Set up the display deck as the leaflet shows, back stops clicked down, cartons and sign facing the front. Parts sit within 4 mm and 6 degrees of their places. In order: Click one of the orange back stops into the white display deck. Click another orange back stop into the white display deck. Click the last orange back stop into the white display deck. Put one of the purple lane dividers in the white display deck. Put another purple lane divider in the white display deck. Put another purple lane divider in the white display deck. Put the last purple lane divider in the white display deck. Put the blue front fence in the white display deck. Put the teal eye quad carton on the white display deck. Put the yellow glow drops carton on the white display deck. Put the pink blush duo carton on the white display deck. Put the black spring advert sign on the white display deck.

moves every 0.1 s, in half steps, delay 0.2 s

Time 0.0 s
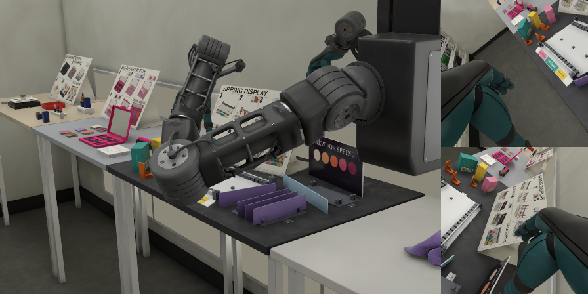C515 R570576710499600500444499583096t515488623i521606624m504606625r487607622e639598674 L477582616500600500557500418096t515512623i521394624m504394625r488393622e474582520

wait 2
Ri501500500r500489501
Ri502500500m501500500r500458494
Ri502500500m502500500r502437467
Rm502500500r503450448
Rr502479458
Rr501496480
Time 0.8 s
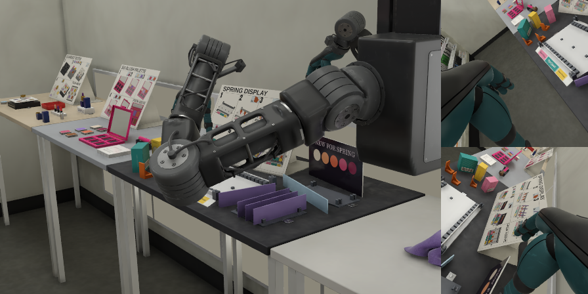C515 R570576710499600500444499583096t515488623i523605624m505606625r488562613e639598674 L477582616500600500557500418096t515512623i521394624m504394625r488393622e474582520

Rr500499493
Rr500500495
R500496500r500501496 L500496500
R500486500e500486500 L500486500e500486500
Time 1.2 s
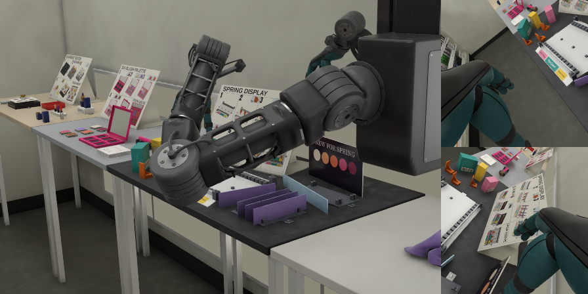C515 R570576710499600500444499583096t515488623i523606624m506606625r490539570e639598674 L477582616500600500557500418096t515512623i521394624m504394625r488393622e474582520

R500472500e500472500 L500474500e500472500
R500460500e500460500 L500460500e500460500
R500452500e496454502 L500452500e500456504
R500448500e496450502 L500446500e498454505
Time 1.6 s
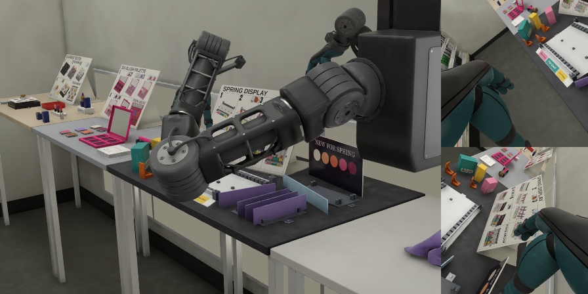C515 R570572710499600500444499583096t515488623i523606624m506606625r490540566e638595674 L477579616500600500557500418096t515512623i521394624m504394625r488393622e474580521

R500450500e499452503 L500450500e499454503
R500456500e500456500 L500454500e498456501
R500458500e500458500 L500458500e500458500
R500458500e500458500 L500458500e500458500
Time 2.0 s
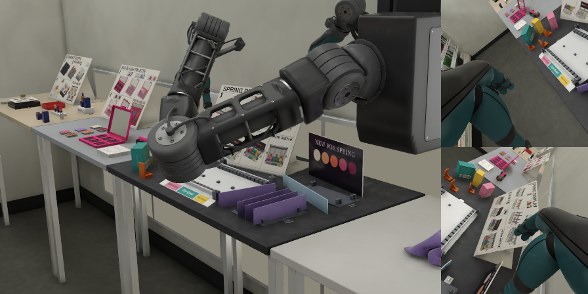C515 R570562710499600500444499583096t515488623i523606624m506606625r490540566e638585674 L477569616500600500557500418096t515512623i521394624m504394625r488393622e474570521

R500458500e500458500 L500458500e500458500
R500460500e500458500 L500460500e500458500
R500462500e502460499 L500462500e501460497
R500458500e500458500 L500458500e500458500
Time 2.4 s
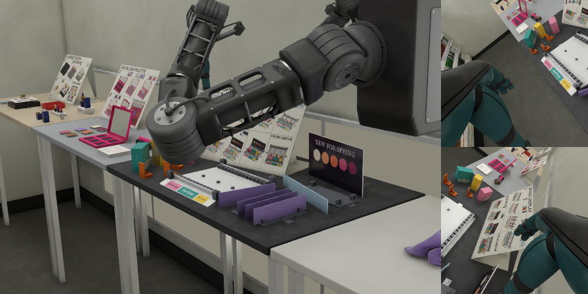C515 R570553710499600500444499583096t515488623i523606624m506606625r490540566e638576674 L477560616500600500557500418096t515512623i521394624m504394625r488393622e473561522

R500458500e500458500 L500458500e500458500
R500458500e500458500 L498460501e500458500
R500466500e503464497 L500466500e502460495
R500478500e505472496 L500476500e503466492
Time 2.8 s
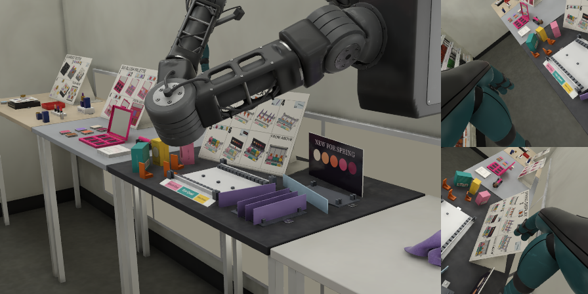C515 R570544710499600500444499583096t515488623i523606624m506606625r490540566e638567674 L477551616500600500557500418096t515512623i521394624m504394625r488393622e473552521

hold
hold
R500498500
hold
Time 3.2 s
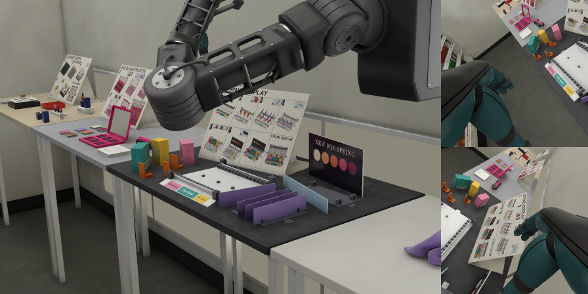C515 R570539710499600500444499583096t515488623i523606624m506606625r490540566e639561674 L477546616500600500557500418096t515512623i521394624m504394625r488393622e474546520

hold
hold
B502500505
B506500514
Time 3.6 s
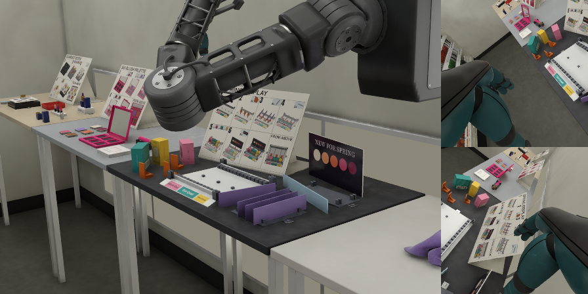C515 R570539710499600500444499583096t515488623i523606624m506606625r490540566e639561674 L477546616500600500557500418096t515512623i521394624m504394625r488393622e474546520

B511500524
B516500533
B520499542
B524499550
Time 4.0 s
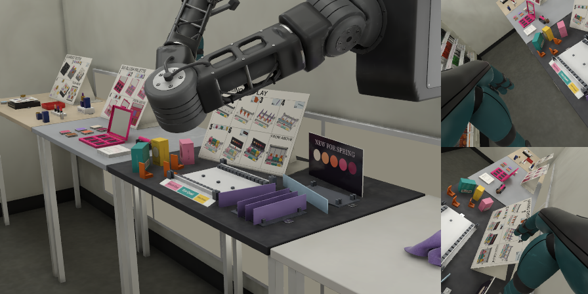C515 R561539710499600500440499580096t515488623i523606624m506606625r490540566e633561677 L473546612500600500561500421096t515512623i521394624m504394625r488393622e474546518

B528498558
B531496565
B534494570
B537492575
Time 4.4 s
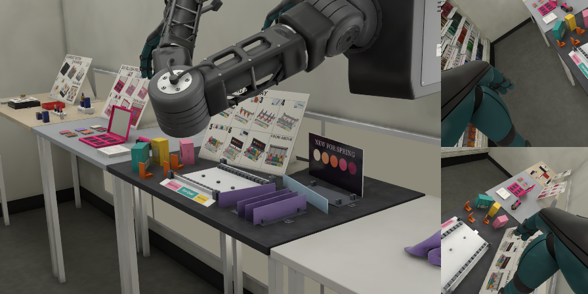C515 R533539711499600500428499570096t515488623i523606624m506606625r490540566e612561688 L461546601500600500572500431096t515512623i521394624m504394625r488393622e477546508

B539489579
B539486582
B539484583
B539482584
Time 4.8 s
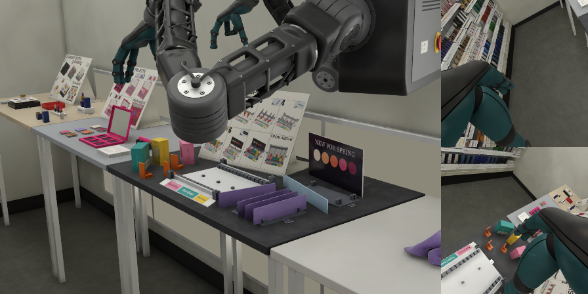C515 R495539707499600500414500552096t515488623i523606624m506606625r490540566e578561701 L450546583500600500586500449096t515512623i521394624m504394625r488393622e485546496

B538479584
B535477582
B532477579
B528477575
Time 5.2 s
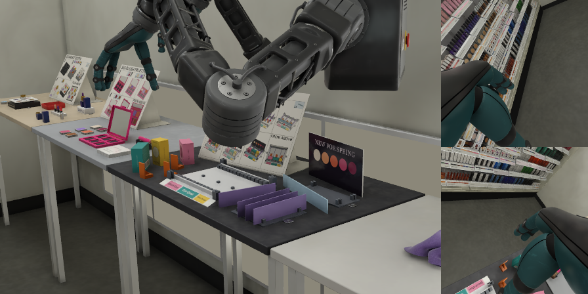C515 R459539696499600500404500529096t515488623i523606624m506606625r490540566e539561710 L445546565500600500596500471096t515512623i521394624m504394625r488393622e500546488

B525477570
B521478564
B518479557
B514482550
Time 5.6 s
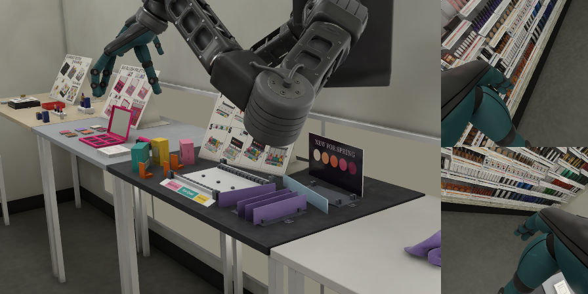C515 R433539681500600500400500508096t515488623i523606624m506606625r490540566e507561711 L447546549500600500600500492096t515512623i521394624m504394625r488393622e518546486

B511485542
B508488533
B506491523
B503494514
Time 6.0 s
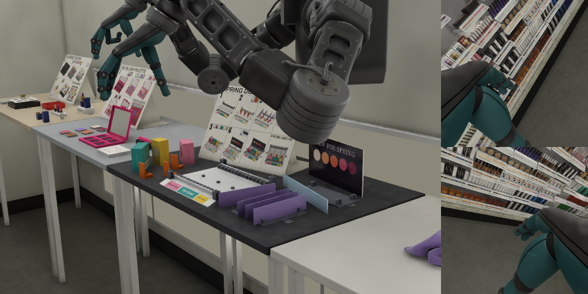C515 R420539669500600499400500494096t515488623i523606624m506606625r490540566e488561709 L452546541500600500600500507096t515512623i521394624m504394625r488393622e532546488

hold
hold
hold
hold
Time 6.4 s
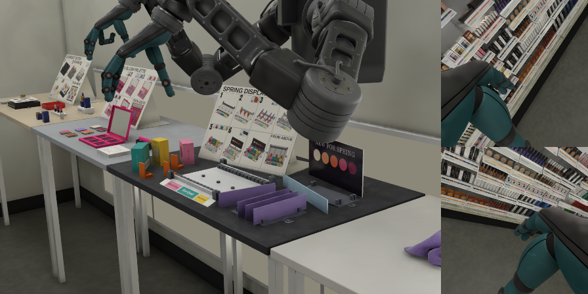C515 R418539666500600499400499491096t515488623i523606624m506606625r490540566e482561708 L454546539500600500599500510096t515512623i521394624m504394625r488393622e537546490

hold
R505514517500496500500t500508501i500489501m500492500e514504529
R509532537500490500500t500512501i500485501m500488500e533508564
R517554567500486500500t500513501i501487500m500488500e560506609
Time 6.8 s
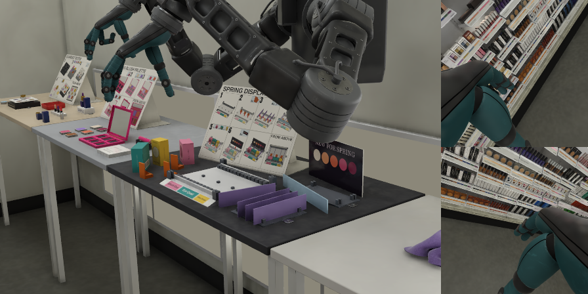C515 R418539666499600499400499490096t515488623i523605624m506606625r490540566e482561708 L454546539500600500600500510096t515512623i521394624m504394625r488393622e536546490

R523570581500480500500t500512500i501489500m500488500e583504626
R527578591500478500500t500513500i500488500m500488500e600514610
R528580592500478500500t500512500i500488500m500488500
R528582592500476500500t500512500i500488500m500488500
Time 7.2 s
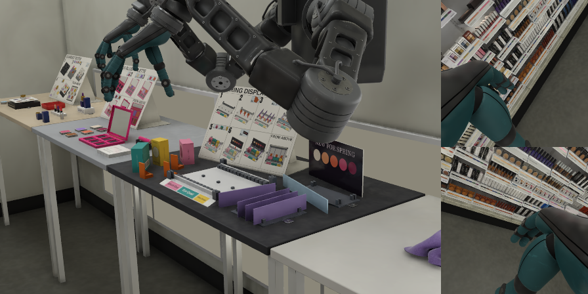C515 R421551680499600500402499479069t515504624i524587625m506590625r490540566e494563728 L454546539500600500600500510096t515512623i521394624m504394625r488393622e537546490

R527582595500476500500t500511500i500488500m500488500
R527580597500478500500t500510500i500488500m500488500
R527580595500478500500t500509500i500495500m500489500e591516525
R527582595502476499500t500508500i500496500m500495500e580516515
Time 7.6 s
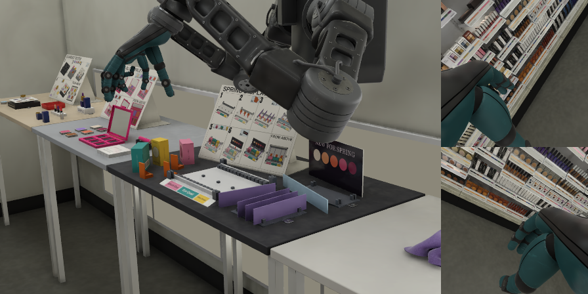C515 R427569700499600500407499462038t515519624i524571625m506574625r490540566e516567743 L454546539500600500600500510096t515512623i521394624m504394625r488393622e537546490

R526584593502476499500t500503500m500496500
R527582595500478500500t500499500i500499500m500499500
R527582595500478500500t500505499i499497499m500496499r500500499
R527582595502476499500t500501500i500499500m500499500r500499500
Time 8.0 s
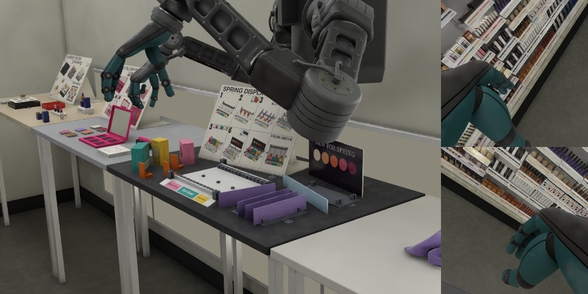C515 R433586720499600500415499447024t515527625i524565626m506566626r490540566e534569747 L454546539500600500600500510096t515512623i521394624m504394625r488393622e536546490

R526580593503476501500t500505499i500498499m500498499r500500499
R527580595501476502500t500500501i500501500m500501500r500500501
R527582595500476500500
R526580593502478499500
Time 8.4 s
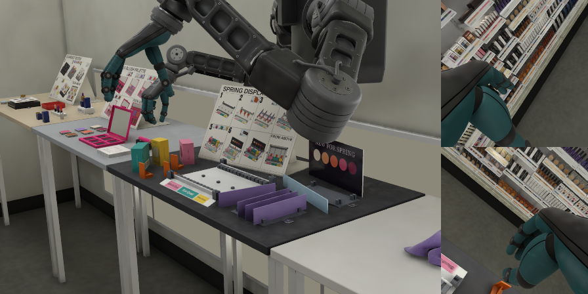C515 R439603740498600500425499434019t515530624i524563625m506564625r490540565e542570747 L454546539500600500599500510096t515512623i521394624m504394625r488393622e536546490

R523578588502478499500
R523576581503480501500t500500499
R519572572501482502500
R514562548502488499500
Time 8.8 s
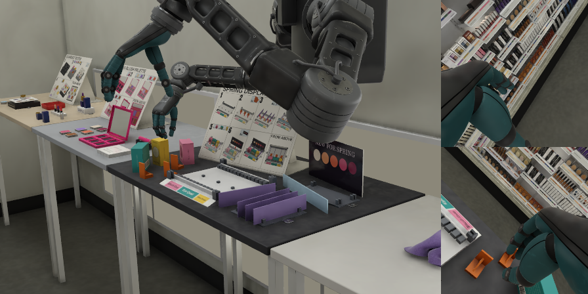C515 R444620759498600500437499423021t515529625i523564625m506565625r490540567e541569748 L454546539500600500599500510096t515512623i521394624m504394625r488393622e536546490

R507548527502494499500
R503528512
hold
hold
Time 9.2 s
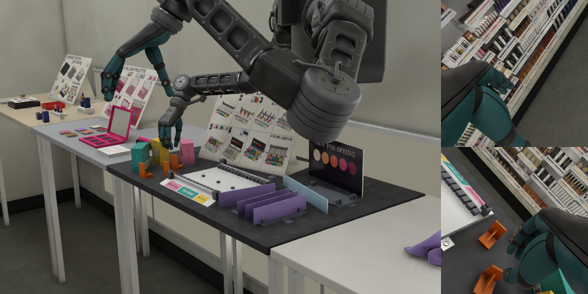C515 R447632768498600500443499418021t515529624i523564625m506565625r490540567e535568748 L454546539500600500599500510096t515512623i521394624m504394625r488393622e536546490

hold
R503516501499500498500
R505532502
R504538500497500499500
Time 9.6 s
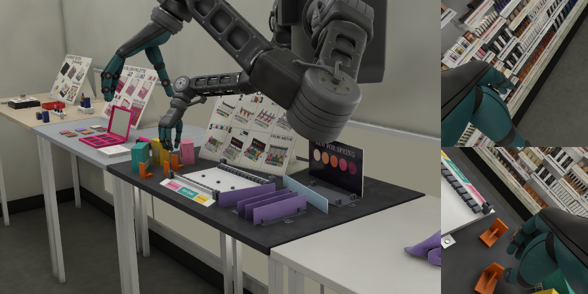C515 R447633768498600500443499418021t515529624i523564625m506565625r490540567e534569747 L454546539500600500599500510096t515512623i521394624m504394625r488393622e536546490

R502534499
R500520500
hold
hold
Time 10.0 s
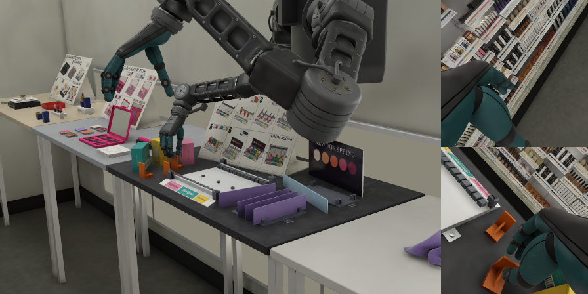C515 R448640769499600499443499418021t515529624i523564625m506565625r490540567e531570746 L454546539500600500599500510096t515512623i521394624m504394625r488393622e536546490

Rt500504500i500497500m500496500
hold
Rt500504500i500496500m500496500
Rt500503500i500496500m500496500
Rt500503500i500496500m500496500
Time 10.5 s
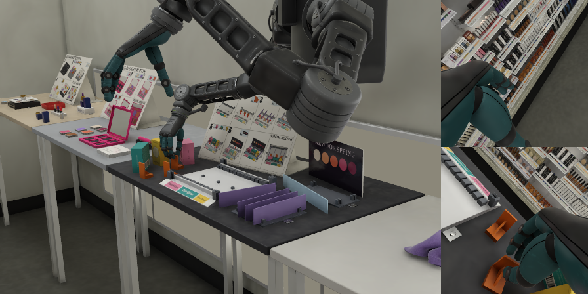C515 R448640769499600499443499418015t515532624i523562625m506562625r490540567e531570745 L454546539500600500599500510096t515512623i521394624m504394625r488393622e536546490

Rt500503500i500496500m500496500
Rt500503500i500496500m500495500
Rt500503500i500496500m500496500
Rt500504500i500496500m500495500
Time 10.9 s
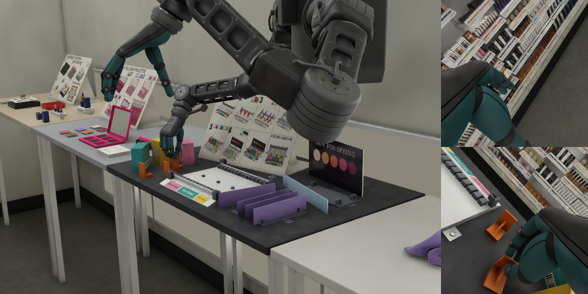C515 R448640769499600499443499418007t515535624i523558625m506557625r490540567e531570745 L454546539500600500599500510096t515512623i521394624m504394625r488393622e536546490

Rt500499500i500495500m500496500
Rt500503499i500499499m500499499r500500499
Rt501510496i499497498m500497497r500500497
Rt501517494i499496497m500495496
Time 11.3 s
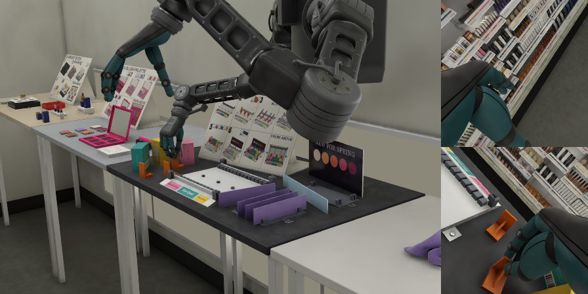C515 R448640769499600499443499418002t515537625i524554626m506553626r490540567e531570745 L454546539500600500599500510096t515512623i521394624m504394625r488393622e536546490

Ri499495498r500500497
R499498498t501513495i498494498m499494497r500500497
R502484495500502500500r500500497
R509468485502504499500r500500497
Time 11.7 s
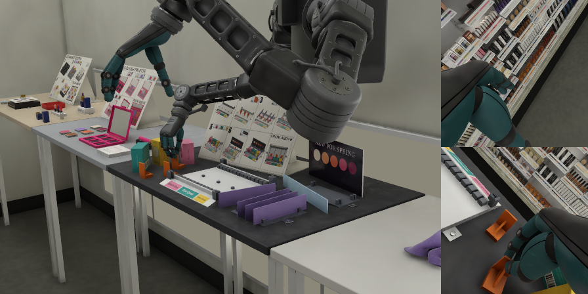C515 R448640769499600499443499418000t516539623i524554625m507553625r490540563e531570745 L454546539500600500599500510096t515512623i521394624m504394625r488393622e536546490

R523460462502512499500i499493497r500501497
R537462437499518498500
R550472417499522498500r500501497
R553478409500524500500
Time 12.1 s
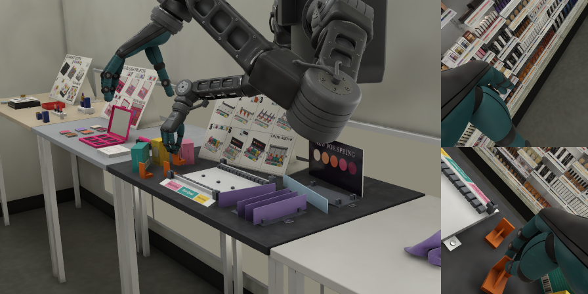C515 R450635765499600500440500420000t515539623i523554625m506553625r490540559e539571746 L454546539500600500600500510096t515512623i521394624m504394625r488393622e536546490

R555484408500524500500
R553488409498524501500r500501499
R549494415498522501500
R544502423499520498500
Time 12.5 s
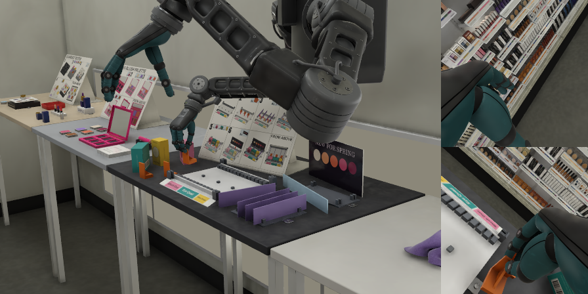C515 R461630747500600501427500432000t515539623i523554625m506553625r490541557e561574741 L454546539500600500600500510096t515512623i521394624m504394625r488393622e536546490

R532514446499514498500
R517520469500508500500
R507514486498504501500
hold
